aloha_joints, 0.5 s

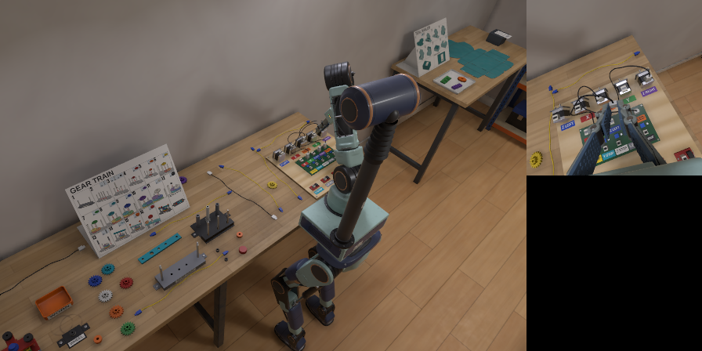R joints 14 36 -44 115 78 44 -103, 446 -343 162, 47 -3 -88, -13 -99 -3, 16. Torso joints 393. Base. Camera -468 1003 1384, 48 -52 -71, -66 -75 9
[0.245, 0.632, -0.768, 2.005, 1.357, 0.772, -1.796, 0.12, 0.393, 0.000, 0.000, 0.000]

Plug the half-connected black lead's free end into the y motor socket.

[0.529, 0.795, -0.586, 1.914, 1.721, 0.981, -2.309, 0.00, 0.393, 0.000, 0.000, 0.000]
